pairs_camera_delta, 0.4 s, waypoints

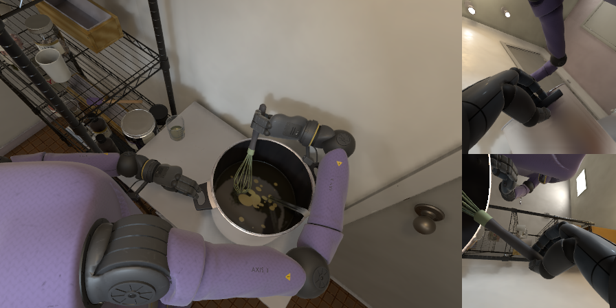R 80 -97 666, -48 -55 68, -84 6 -54, 12, tips 16 25 105, 26 52 105, 7 52 105. L -104 107 701, 78 49 38, -55 24 80, 14, tips 17 -20 105, 26 -50 107, 7 -50 107. Camera 916, 9 -45 -89

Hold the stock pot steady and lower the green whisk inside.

R: position x=-32 y=+30 z=+15 rotation rx=+11.2 ry=-0.4 rz=-8.6 grip=-11 thumb thumb_x=+2 thumb_y=+22 thumb_z=-8 index index_x=+0 index_y=-15 index_z=-8 middle middle_x=+0 middle_y=-7 middle_z=-3 | L: position x=+0 y=+0 z=+2 rotation rx=+0.3 ry=-0.4 rz=-0.4 grip=-14 thumb thumb_x=+1 thumb_y=-12 thumb_z=-3 index index_x=+0 index_y=+10 index_z=-4 middle middle_x=+0 middle_y=+6 middle_z=-2
